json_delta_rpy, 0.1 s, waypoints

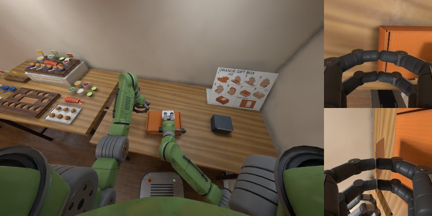R 456 -34 1030, 93 -2 -38, -38 0 -93, 0, tips 18 -8 130, 18 3 130, -18 4 129, -18 -8 131. L 516 134 1008, -1 -14 -99, -1 -99 14, 0, tips 18 8 130, 18 -5 130, -18 -6 130, -18 6 130. Base. Head 0 54. Camera 107 7 1611, 58 0 -82, 0 -100 0

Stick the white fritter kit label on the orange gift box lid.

{"right": {"position": {"x": -0.8, "y": -2.9, "z": 0.9}, "rotation": {"roll": 0.1, "pitch": 0.1, "yaw": -0.3}, "thumb": {"thumb_x": 0.4, "thumb_y": 15.2, "thumb_z": -11.6}, "index": {"index_x": 0.0, "index_y": -22.7, "index_z": -19.0}, "middle": {"middle_x": 0.0, "middle_y": -20.0, "middle_z": -15.1}, "ring": {"ring_x": 0.0, "ring_y": 25.9, "ring_z": -22.9}}, "left": {"position": {"x": -0.4, "y": -2.2, "z": 0.4}, "rotation": {"roll": 0.3, "pitch": -0.1, "yaw": 0.0}, "thumb": {"thumb_x": 0.0, "thumb_y": -1.7, "thumb_z": -0.7}, "index": {"index_x": 0.0, "index_y": 3.0, "index_z": -1.4}, "middle": {"middle_x": 0.0, "middle_y": 2.2, "middle_z": -1.3}, "ring": {"ring_x": 0.0, "ring_y": -2.2, "ring_z": -1.3}}, "base": {"forward": 4.1, "left": 12.8, "turn_left": 0.0}, "head": {"pan": 0.4, "tilt": -0.2}}
